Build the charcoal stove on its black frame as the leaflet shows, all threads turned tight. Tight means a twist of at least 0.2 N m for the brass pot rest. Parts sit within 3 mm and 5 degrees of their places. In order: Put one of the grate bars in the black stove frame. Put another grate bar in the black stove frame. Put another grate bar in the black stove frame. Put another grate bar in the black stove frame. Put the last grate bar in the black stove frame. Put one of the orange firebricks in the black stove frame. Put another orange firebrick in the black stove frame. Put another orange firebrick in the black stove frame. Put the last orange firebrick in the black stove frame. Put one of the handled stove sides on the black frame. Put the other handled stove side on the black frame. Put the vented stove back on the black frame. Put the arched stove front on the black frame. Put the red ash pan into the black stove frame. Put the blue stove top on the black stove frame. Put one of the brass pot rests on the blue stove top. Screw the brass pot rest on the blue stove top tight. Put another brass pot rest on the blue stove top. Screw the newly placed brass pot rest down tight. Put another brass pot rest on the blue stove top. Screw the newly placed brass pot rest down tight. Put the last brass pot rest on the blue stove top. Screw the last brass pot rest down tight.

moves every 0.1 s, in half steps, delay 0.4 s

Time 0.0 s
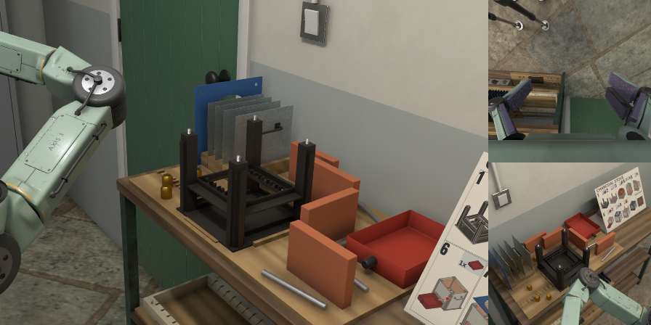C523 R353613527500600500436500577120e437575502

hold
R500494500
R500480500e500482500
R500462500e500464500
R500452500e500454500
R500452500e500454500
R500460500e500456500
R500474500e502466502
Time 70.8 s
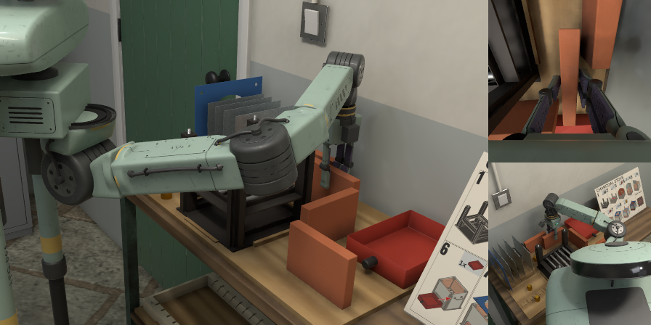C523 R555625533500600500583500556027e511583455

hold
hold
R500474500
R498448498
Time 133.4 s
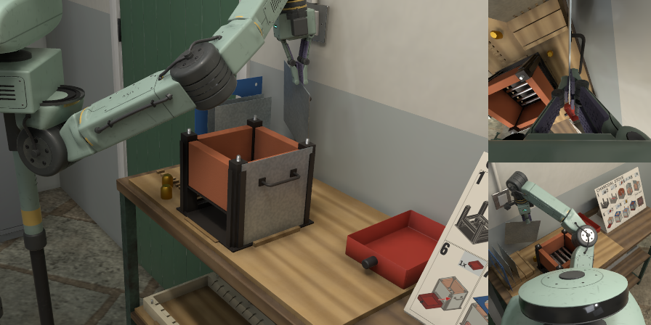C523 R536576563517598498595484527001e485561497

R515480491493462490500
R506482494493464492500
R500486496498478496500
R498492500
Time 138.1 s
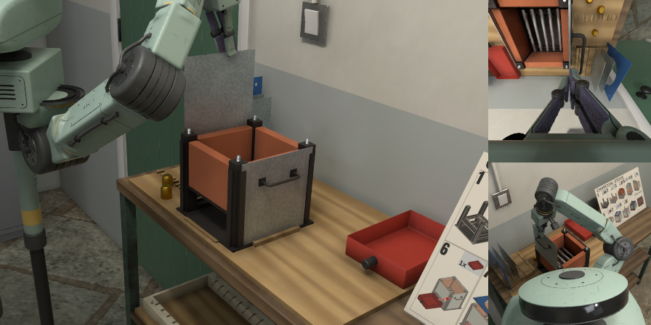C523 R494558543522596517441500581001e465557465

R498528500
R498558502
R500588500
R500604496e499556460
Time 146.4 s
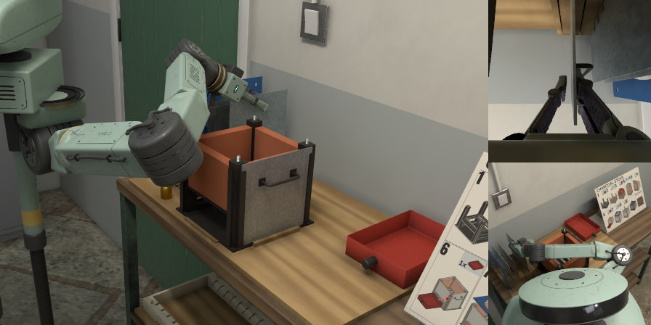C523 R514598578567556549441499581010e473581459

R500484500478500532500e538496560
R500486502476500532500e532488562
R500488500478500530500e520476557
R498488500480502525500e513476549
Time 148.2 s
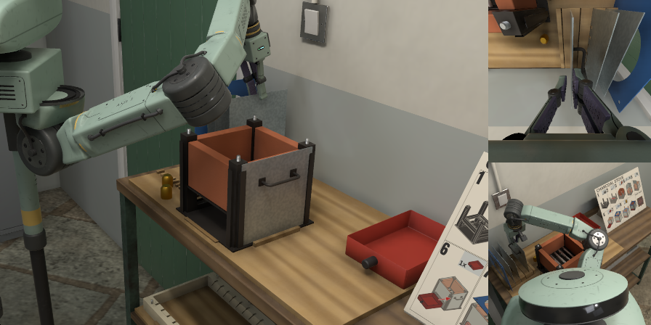C523 R513590579524596517441500581010e483565486

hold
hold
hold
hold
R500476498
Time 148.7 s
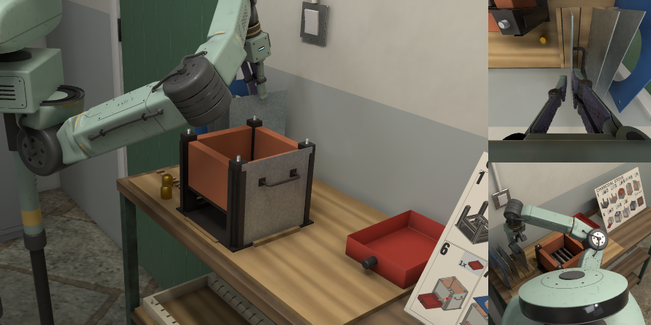C523 R514590579524596517441500581007e483565486

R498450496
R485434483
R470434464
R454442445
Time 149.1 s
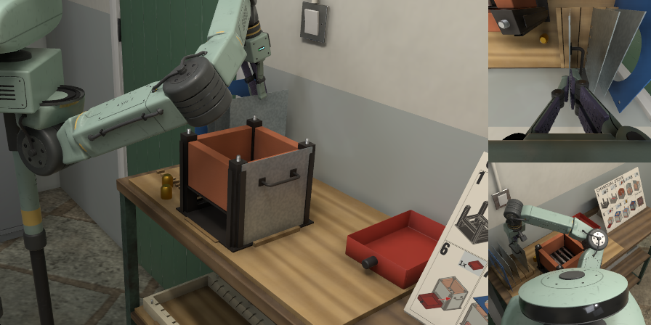C523 R514590579524596517441500581001e483565486

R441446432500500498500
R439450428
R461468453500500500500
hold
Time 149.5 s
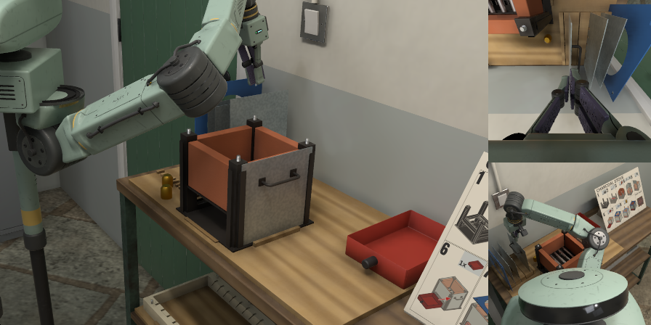C523 R511579575524596517441500581000e480561485

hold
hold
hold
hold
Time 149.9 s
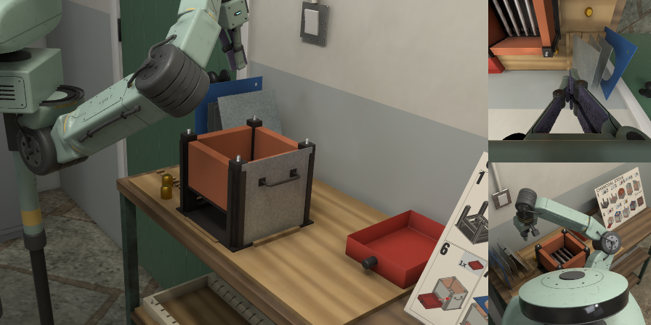C523 R500568562525595518441500581000e473558475

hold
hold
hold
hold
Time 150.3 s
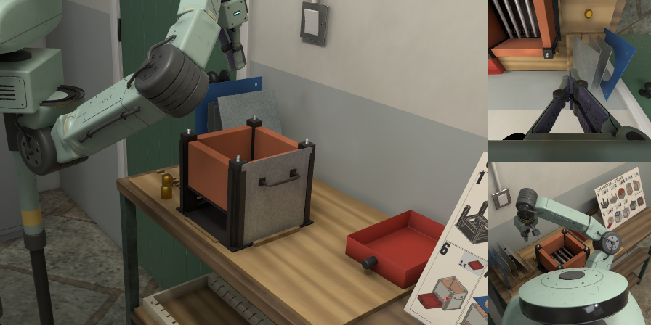C523 R500569562525595518441500581000e473558475

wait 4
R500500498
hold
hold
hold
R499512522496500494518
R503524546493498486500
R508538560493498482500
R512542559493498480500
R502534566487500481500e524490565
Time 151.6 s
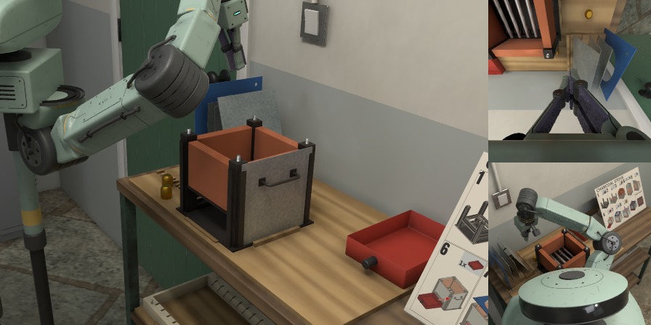C523 R500569562524595518441500581000e473559475

R491520575481500483500e528484594
R487516573477502486500e529488606
R488518561477502488500e521490597
R497522538485502493500e510496559
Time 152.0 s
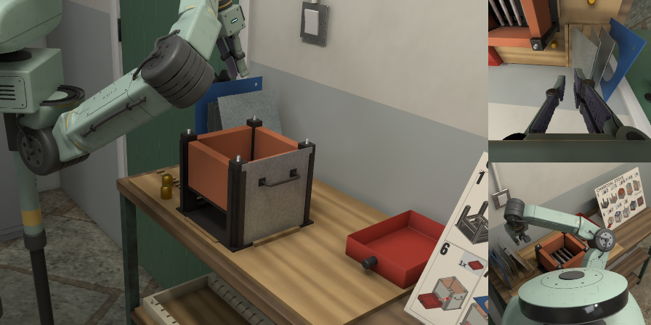C523 R501576573535593513441511580018e475556482

R505524518492500497500
R506516506
R502506502
hold
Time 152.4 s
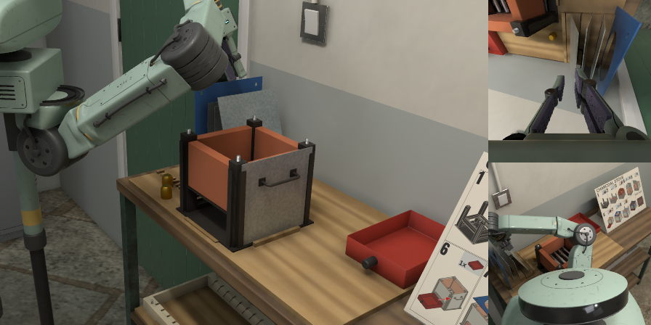C523 R499580587545590498444530577018e481553503

hold
hold
hold
hold
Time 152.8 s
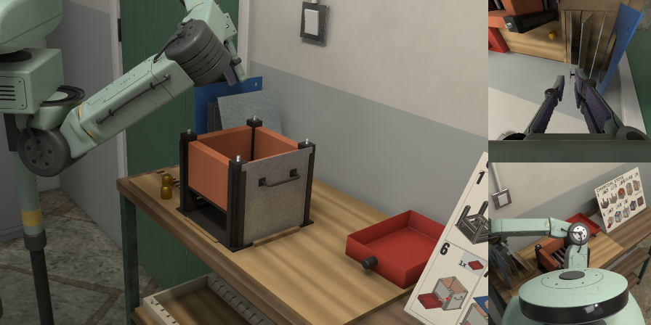C523 R500584590546589495444533576018e481553506

R508514499
R516528499
R520536499
R518532501
R514526501
R510518499
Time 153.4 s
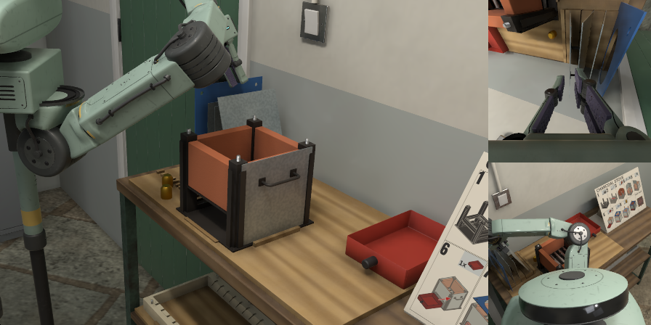C523 R501585590546589495444533576018e482554506

R504510500
R502504500
hold
R500500500500500500482
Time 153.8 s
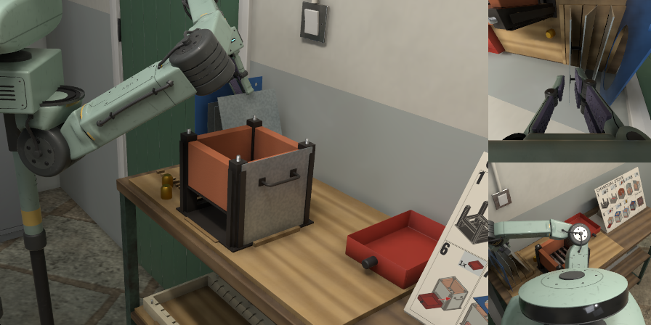C523 R504592590546589495444533576018e483557505

hold
hold
hold
hold
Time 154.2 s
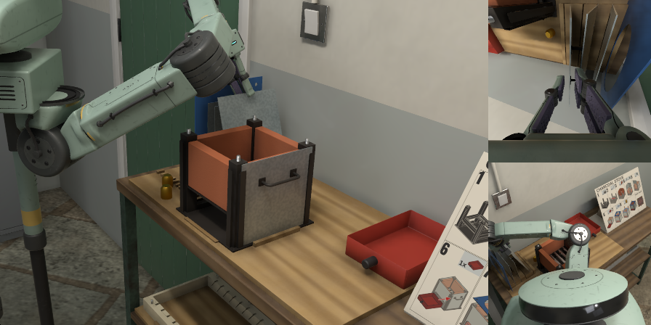C523 R505593590546589495444533576018e484558505

hold
hold
hold
hold
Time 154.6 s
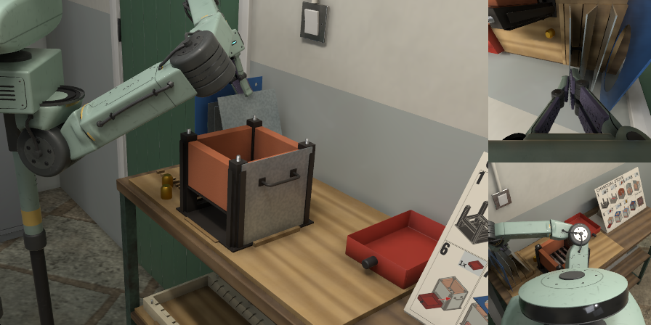C523 R505593590546589495444533576001e484557505

hold
R509484487508500505500
R516466475517500511500
R523450458523500516500
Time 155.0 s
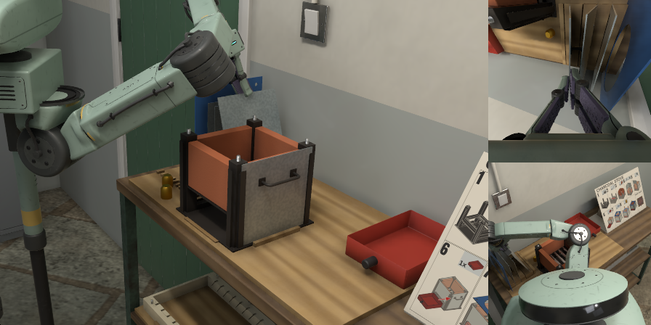C523 R505593590546589495444533576001e484557505

R521440451523500516500
R511438449517500513500
R495440450511500507500
R470442442506500504500
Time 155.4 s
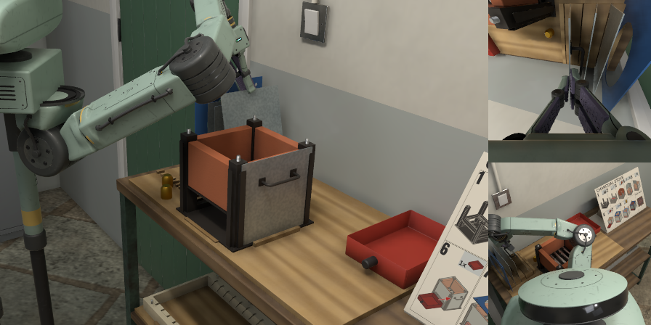C523 R507588586541591502442524578001e484559500

R449442429506500502500
R439440422506500502500
R439440422506500504500
R439438426506500504500e450478441
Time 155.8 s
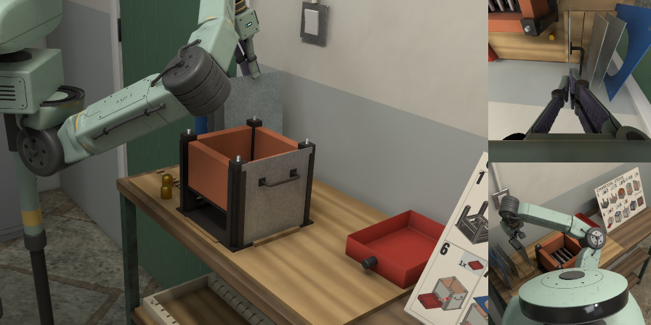C523 R508576575532594513441509580001e482562489

R441440430504500504500e444474446
R448446437502500504500e457482459
R464460448502500504500e472494472
R487480459e480500475
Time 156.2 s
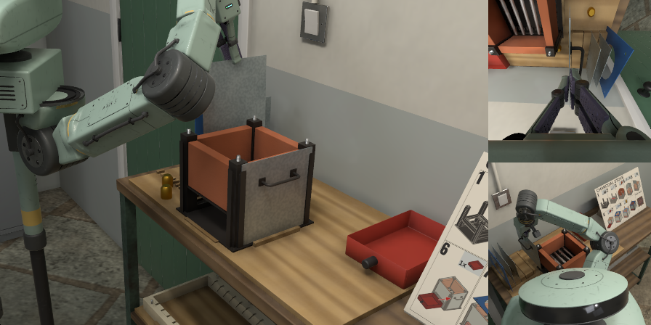C523 R496564559530594518441504580001e476561477

R502494468500502502500e485506479
R505500480e491506487
Re498502494
hold
